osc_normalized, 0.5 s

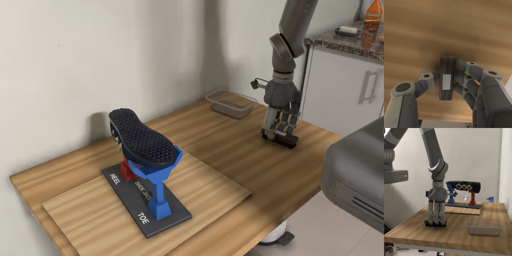R 510 -175 39, 1 -3 -100, 20 -98 3, 33, tips 0 -32 175, 30 25 178, 0 25 178, -30 25 178. Base. Camera -90 613 588, 70 -52 -49, -60 -80 -1

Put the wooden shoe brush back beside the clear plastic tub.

[-0.081, 0.030, 0.394, -0.039, -0.140, 0.000, 0.08, 0.000, -0.089, 0.001, 0.000, 0.123, 0.000, 0.000, 0.123, 0.000, 0.000, 0.123, 0.000, 0.000, 0.000, 0.000]
